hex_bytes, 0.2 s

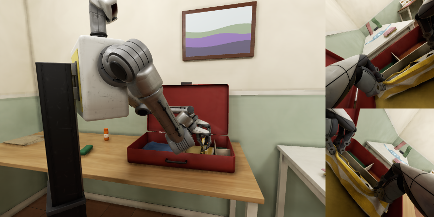R 257 401 1054, 14 99 0, 99 -14 -5, 0, tips 17 40 134, 26 52 135, 4 49 134, -11 51 131. L 307 402 1238, 13 99 -3, -96 14 25, 0, tips 16 -35 134, 25 -51 135, 9 -52 136, -11 -52 132. Base. Camera 509, 0 14 99, 100 2 0

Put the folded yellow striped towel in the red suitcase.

81E755863800800800FFF8008008008008008008008008008008008007FB8AF85C800800800FFC800800800800800800800800800800800800800800800
